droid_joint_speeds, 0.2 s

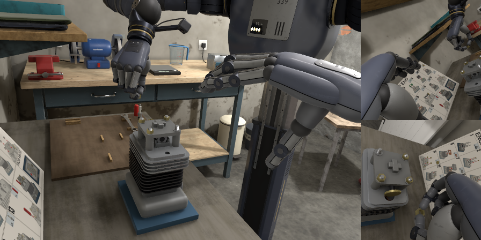R joints 87 55 -98 125 55 -57 50, 479 -138 1087, 0 -1 -100, 87 50 0, 2, tips 18 34 106, 18 58 108, 7 44 64, -10 42 58, -21 41 53. L joints 52 36 -27 64 120 -87 -74, 594 196 1166, 3 -64 -76, -4 76 -65, 96, tips 15 12 123, 21 -106 124, 4 -107 125, -13 -107 121, -28 -103 103. Torso joints 838. Base. Camera 895 335 1286, -72 -58 -36, -65 76 7

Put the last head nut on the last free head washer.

[0.20, -0.63, -0.06, -0.38, 0.49, 0.24, -0.55, 1.00, 0.000, 0.000, 0.000, 0.000, -0.007, -0.002, 0.000, 0.000, 0.000, 0.002, 0.005, -0.003, 0.000, 0.000, 0.000, 0.04, 0.01, 0.01, 0.03, 0.00, -0.01, 0.07, 0.00, 0.000, 0.000, 0.000, 0.000, 0.000, 0.000, 0.000, 0.000, 0.000, 0.000, 0.000, 0.000, 0.000, 0.000, 0.000, -0.032, 0.000, 0.000, 0.00]
